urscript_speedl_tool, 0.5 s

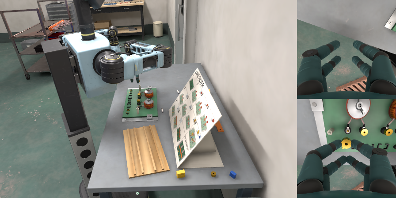R -121 596 1200, 0 100 0, 1 0 -100, 14, tips 19 -15 130, 19 15 131, -19 6 127, -19 -6 127. L -260 565 1431, 0 100 0, 33 0 -94, 25, tips 19 20 131, 19 -20 131, -19 -20 131, -19 20 131. Base. Camera 713, -3 53 85, 100 6 0

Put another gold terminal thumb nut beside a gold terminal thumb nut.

speedl(in_tool([-0.003, 0.012, 0.089, 0.00, 0.00, 0.02]), a=5) # right
rq_move(254) # right
set_thumb([0.000, 0.000, 0.000]) # right
set_index([0.000, 0.000, 0.000]) # right
set_middle([0.000, 0.000, 0.000]) # right
set_ring([0.000, 0.000, 0.000]) # right
speedl(in_tool([0.000, 0.000, 0.000, 0.00, 0.00, 0.00]), a=5) # left
rq_move(199) # left
set_thumb([0.000, 0.000, 0.000]) # left
set_index([0.000, 0.000, 0.000]) # left
set_middle([0.000, 0.000, 0.000]) # left
set_ring([0.000, 0.000, 0.000]) # left
set_base([0.000, 0.001, -0.002])
